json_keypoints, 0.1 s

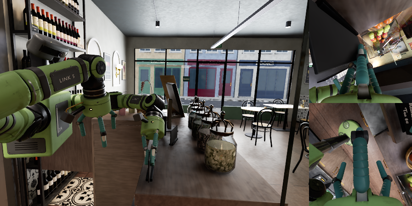R 318 -235 138, 6 27 -96, 97 -23 0, 102. L 474 -296 72, -16 -70 -69, 97 -23 1, 8. Camera 394 -803 329, 17 98 -14, 99 -17 2
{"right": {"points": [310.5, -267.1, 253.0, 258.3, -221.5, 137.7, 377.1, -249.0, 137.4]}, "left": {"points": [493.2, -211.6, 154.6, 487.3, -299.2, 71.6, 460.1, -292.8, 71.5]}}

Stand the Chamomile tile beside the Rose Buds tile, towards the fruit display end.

{"right": {"points": [310.7, -267.3, 252.8, 258.4, -221.7, 137.4, 377.2, -249.3, 137.2]}, "left": {"points": [493.6, -210.7, 150.6, 483.8, -297.3, 67.6, 464.3, -292.7, 67.5]}}
